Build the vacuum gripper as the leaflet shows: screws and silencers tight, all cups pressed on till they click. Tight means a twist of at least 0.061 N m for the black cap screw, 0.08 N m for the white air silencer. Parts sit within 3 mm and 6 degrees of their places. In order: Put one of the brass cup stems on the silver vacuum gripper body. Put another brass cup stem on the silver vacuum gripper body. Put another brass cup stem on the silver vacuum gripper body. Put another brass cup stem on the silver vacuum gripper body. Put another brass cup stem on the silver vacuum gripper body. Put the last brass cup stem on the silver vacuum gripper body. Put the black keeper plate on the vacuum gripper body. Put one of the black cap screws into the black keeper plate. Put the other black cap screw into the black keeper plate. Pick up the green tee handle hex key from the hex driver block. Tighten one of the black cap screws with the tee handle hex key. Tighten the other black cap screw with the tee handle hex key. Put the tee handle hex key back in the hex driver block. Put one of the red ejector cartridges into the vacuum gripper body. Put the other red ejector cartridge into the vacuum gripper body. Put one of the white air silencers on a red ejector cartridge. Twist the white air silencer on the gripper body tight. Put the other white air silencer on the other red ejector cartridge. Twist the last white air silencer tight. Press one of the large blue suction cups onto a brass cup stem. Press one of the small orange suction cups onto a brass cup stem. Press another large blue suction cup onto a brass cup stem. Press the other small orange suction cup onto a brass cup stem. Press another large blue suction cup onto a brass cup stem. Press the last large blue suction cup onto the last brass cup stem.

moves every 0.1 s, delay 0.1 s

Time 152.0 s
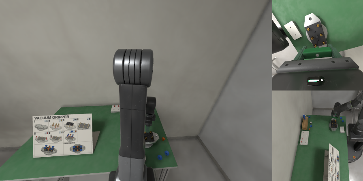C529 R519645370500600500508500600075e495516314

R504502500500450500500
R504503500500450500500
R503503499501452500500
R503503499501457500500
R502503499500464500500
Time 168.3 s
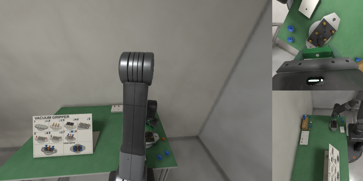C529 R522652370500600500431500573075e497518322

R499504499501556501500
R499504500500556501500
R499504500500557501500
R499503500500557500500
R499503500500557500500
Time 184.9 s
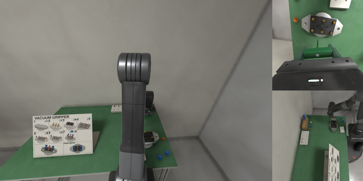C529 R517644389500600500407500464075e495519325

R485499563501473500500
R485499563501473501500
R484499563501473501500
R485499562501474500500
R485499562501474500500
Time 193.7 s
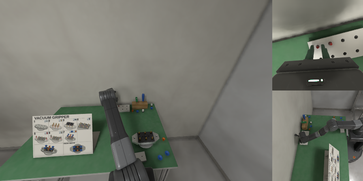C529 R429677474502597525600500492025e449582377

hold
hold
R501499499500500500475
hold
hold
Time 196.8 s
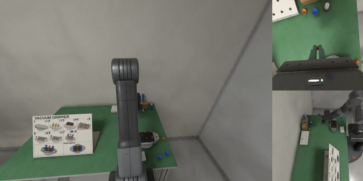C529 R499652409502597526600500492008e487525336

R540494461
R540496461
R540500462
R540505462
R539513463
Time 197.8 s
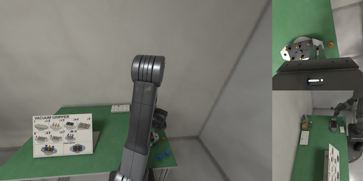C529 R537663373502597526600500492008e508522329

R500509498
hold
hold
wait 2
R499500500
R498500500
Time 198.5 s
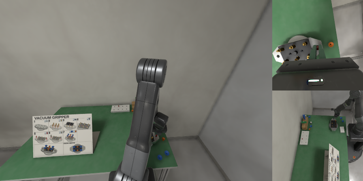C529 R538668372502597525600500492008e511525334

R498500500
hold
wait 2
R499501499
R500503499
R500504499
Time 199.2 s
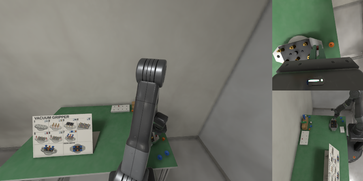C529 R538669372502597525600500492008e511526334

R500504499
R499504499
R499504499
R499505500
R499505499
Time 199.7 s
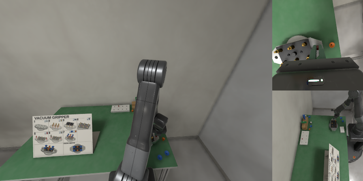C529 R538671372502597526600500492008e512527337

R499504499
R499504499
hold
hold
hold
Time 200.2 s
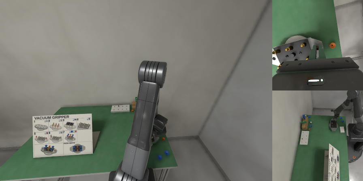C529 R538673372502597526600500492008e513528339

hold
R499500499500500500513
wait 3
R500500500
hold
R500496499
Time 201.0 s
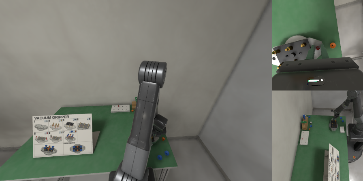C529 R538674372502597525600500492021e513529339

R499490499
R497482501
R493474506499499500500
R485473515498499500504
R472479529498498499500
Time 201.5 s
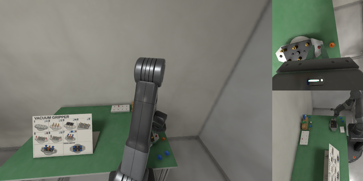C529 R536665374502597524600500493021e509524333

R462488540497497499500
R457495546497496500500
R455501547497497500500
R455504547497497500500
R455504547497496500500
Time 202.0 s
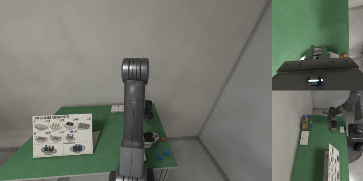C529 R515661397502598519600498498025e496525337

R455504547497496501500
R455504547497497501500
R456504546497497500500
R456504546497496500500
R456504546497496501500
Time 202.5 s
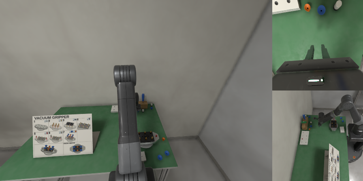C529 R491664422502599512600498504025e483535352

R456504547498496501500
R456504547498497500500
R456504546497497500500
R456504546497496501500
R456504546497496501500
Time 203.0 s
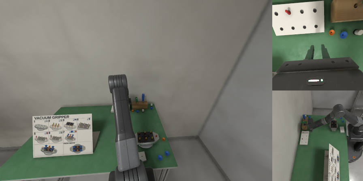C529 R466666448501600506599498511025e471552367

R456504547497497501500
R459505544498497500500
R464507538499497500500
R472508530499498501500
R483509519
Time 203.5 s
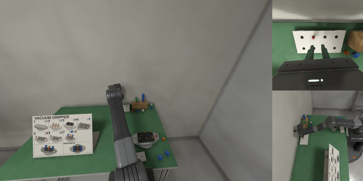C529 R445670471501600500599499517025e459582381

R492508509500499501500
R498503503
hold
hold
hold
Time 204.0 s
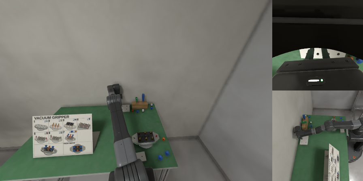C529 R441673475500600500598500518025e456597385

hold
hold
R502498498
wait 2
R501500499
hold
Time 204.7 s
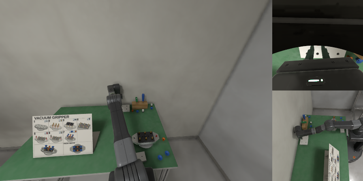C529 R441672475500600500598500518025e456596384

hold
R501501499
R500505498
R500510498
R500514499
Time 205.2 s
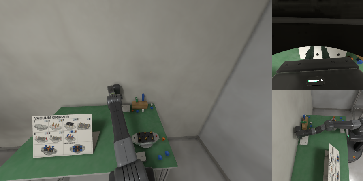C529 R441674474500600500598500518025e456597385

R501513499
R501509499
R501504498
hold
R501499499
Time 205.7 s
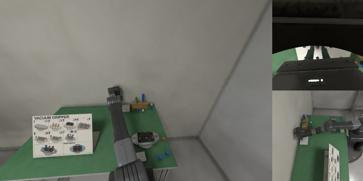C529 R441680474500600500598500518025e456600385

R501499499500500500475
hold
hold
hold
hold
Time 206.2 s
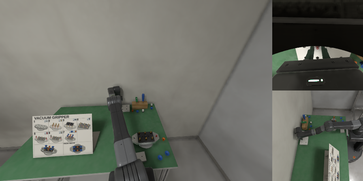C529 R441680475500600500598500518015e456600385

hold
hold
R501494499
R501487499
R502480495
R505476489
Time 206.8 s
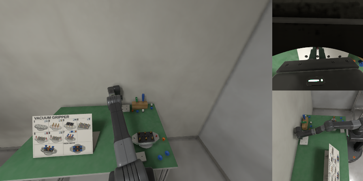C529 R441676474500600500598500518008e456599385

R511478478
R517485465
R521490456
R523494451
R523497450
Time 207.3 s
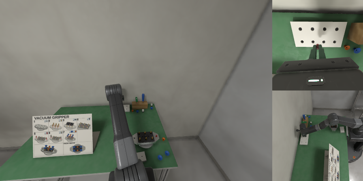C529 R449668458500600500598500518008e460572377

R523498450
R524498450
R524497450
R524497450
R524498450
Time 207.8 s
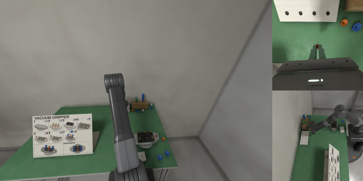C529 R462667432500600500598500518008e467549363

R523498450
R523497450
R523497450
R523498450
R523498451
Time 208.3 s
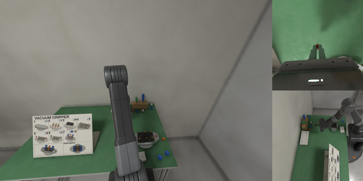C529 R474666405500600500598500518008e473535350

R523498451
R523498450
R524499450
R522500453
R520503457
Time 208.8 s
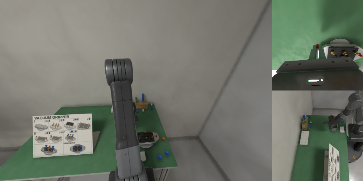C529 R487666379500600500598500518008e480526337

R515506467
R509508480
R504506491
hold
hold
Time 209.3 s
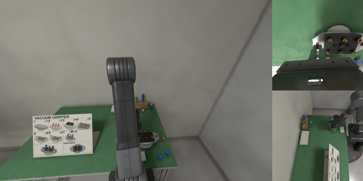C529 R493669367500600500598500518008e483524334

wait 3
R499500500
hold
hold
R500500499
R500502499
R500503499
R501504499
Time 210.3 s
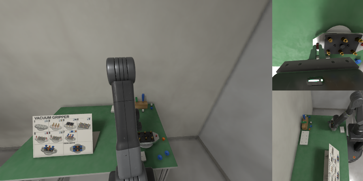C529 R492669367500600500598500518008e482524335

R501505499
R500505499
R500504499
R500504499
R500505499
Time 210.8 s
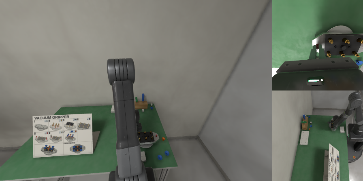C529 R493672367500600500598500518008e482526338

R500505499
R500505499
R500503499
hold
hold
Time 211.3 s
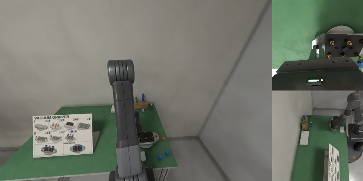C529 R493674367500600500598500518008e481527340

R500500499
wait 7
R500500499500500500514
hold
hold
hold
hold
hold
R500499500
R500494500
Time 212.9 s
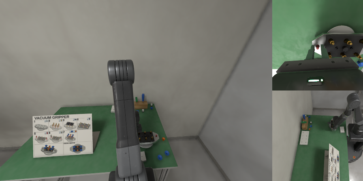C529 R493674367500600500598500518022e481528340

R500488500
R503480502501500500500
R507473505502500500519
R517476514502500500500
R529484525502500500500
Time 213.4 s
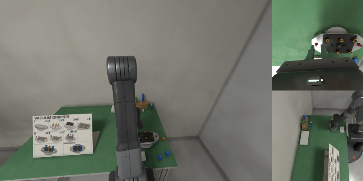C529 R495664369500600502598500518022e484523332

R536495533502500501500
R538502536503500501500
R536506540503500500500
R533505543503500500500
R528505546503500500500
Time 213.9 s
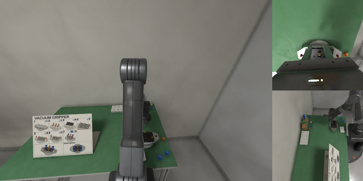C529 R513664389498600506598501518041e494526338

R525504547504500500500
R522503548504500499500
R521502549503500500500
R519502550503500500500
R518501551504500500500
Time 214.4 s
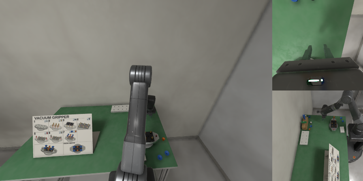C529 R526666415497599511598500518041e502536352

R516501551504500500500
R515501551504500500500
R515501551504500500500
R515500551504500501500
R515500552503500501500
